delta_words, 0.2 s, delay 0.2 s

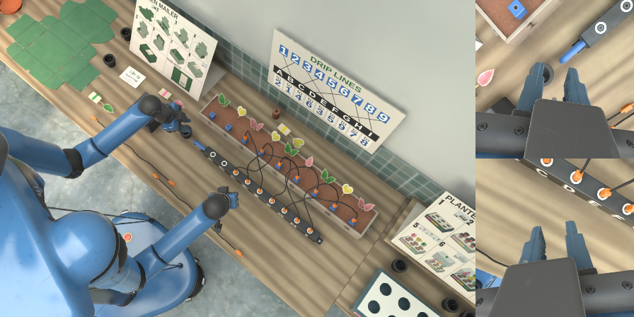R -31 1376 376, 18 89 41, 98 -18 -4, 28. L -196 1344 642, 40 91 13, 0 14 -99, 28. Base. Camera 1510, 0 94 35, 100 0 0

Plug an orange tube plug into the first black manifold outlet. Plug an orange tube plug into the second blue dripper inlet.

R left 72 up 7 away 19 tipnear 15 ccw 12 tipright 3 open 18 L left 117 down 5 away 27 tipaway 4 cw 8 tipleft 16 B500500500
